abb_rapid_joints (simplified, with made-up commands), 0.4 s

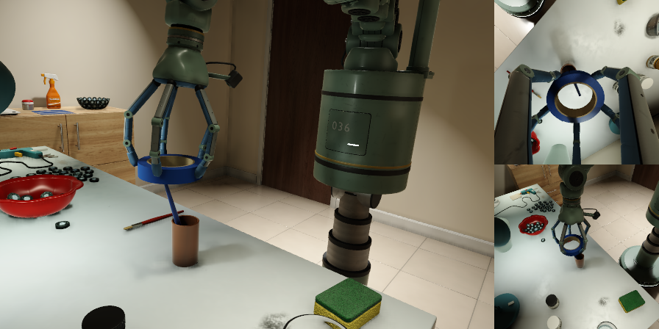R joints -14 29 13 2 -1 26 -7, 700 -64 200, 13 -1 -99, 99 -9 13, 104, tips 0 -60 191, 54 -18 191, 33 45 191, -35 48 191, -56 -18 192. Torso joints 249. Camera 1060 409 360, -74 -62 -25, -65 76 5
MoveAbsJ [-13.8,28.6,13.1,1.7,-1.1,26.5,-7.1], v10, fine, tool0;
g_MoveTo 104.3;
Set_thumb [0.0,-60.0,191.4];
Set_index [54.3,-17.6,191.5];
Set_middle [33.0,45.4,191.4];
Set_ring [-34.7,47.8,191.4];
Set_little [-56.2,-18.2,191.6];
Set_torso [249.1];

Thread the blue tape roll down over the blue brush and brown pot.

MoveAbsJ [-14.7,28.2,13.9,4.9,-1.7,22.6,-7.4], v150, fine, tool0;
g_MoveTo 89.0;
Set_thumb [0.0,-42.9,190.3];
Set_index [22.3,-11.6,186.4];
Set_middle [17.0,20.4,187.4];
Set_ring [-18.7,19.8,187.4];
Set_little [-22.2,-11.3,186.6];
